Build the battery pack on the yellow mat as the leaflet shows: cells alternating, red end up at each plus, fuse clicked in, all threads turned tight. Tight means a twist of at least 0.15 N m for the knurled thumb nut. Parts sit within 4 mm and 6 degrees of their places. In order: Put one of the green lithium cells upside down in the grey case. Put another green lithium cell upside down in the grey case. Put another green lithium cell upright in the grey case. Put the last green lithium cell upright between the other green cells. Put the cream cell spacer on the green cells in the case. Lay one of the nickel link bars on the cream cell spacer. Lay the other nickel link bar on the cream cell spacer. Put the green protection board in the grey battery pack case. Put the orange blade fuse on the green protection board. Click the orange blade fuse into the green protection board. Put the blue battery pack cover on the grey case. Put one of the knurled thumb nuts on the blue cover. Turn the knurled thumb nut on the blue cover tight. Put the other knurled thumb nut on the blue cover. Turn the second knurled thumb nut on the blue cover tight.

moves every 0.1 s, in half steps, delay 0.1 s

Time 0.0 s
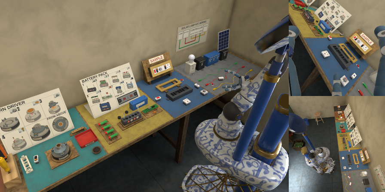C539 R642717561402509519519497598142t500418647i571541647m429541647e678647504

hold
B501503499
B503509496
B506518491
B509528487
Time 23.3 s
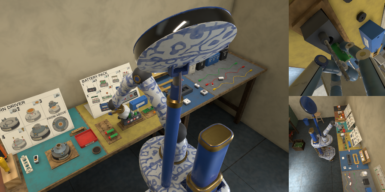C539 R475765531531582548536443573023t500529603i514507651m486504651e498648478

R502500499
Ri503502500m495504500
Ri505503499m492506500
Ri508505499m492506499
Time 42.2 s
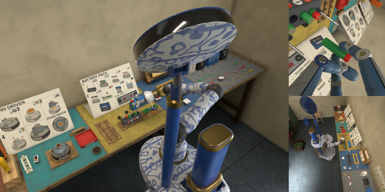C539 R482743534409538485463407494023t500529603i514505650m486505651e600689498

hold
hold
hold
R501522502497500499500
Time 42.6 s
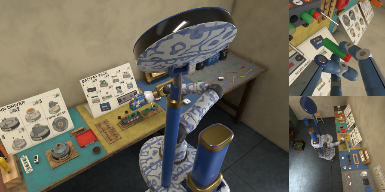C539 R482743534409538485463407494023t500528603i514505650m486505651e600689498

R499546504
R499564504
R501570504498500501500
R501562502
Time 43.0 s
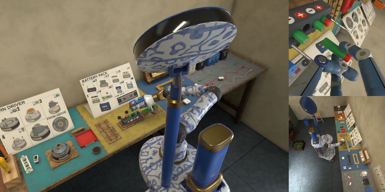C539 R482753535409538484463407495023t500529603i514505650m486505651e600695501

R501550502499502498500
R500536500501502496500
R499524498502500493500
R497516499504500482500
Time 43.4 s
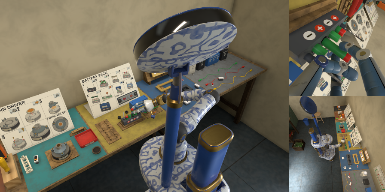C539 R482764535410539484461408495023t500528603i514505650m486505651e599702503

R497510499506500468500
R495506498506498458500
R495506498508498455500
R495502498506500462500
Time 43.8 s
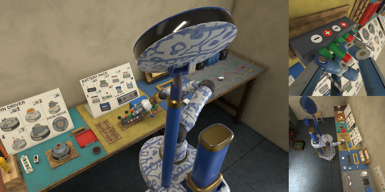C539 R482766535421560485440420492023t500529603i514505651m486505651e591687506

R497500499505500471500
R498502501503500484500
hold
R500500500
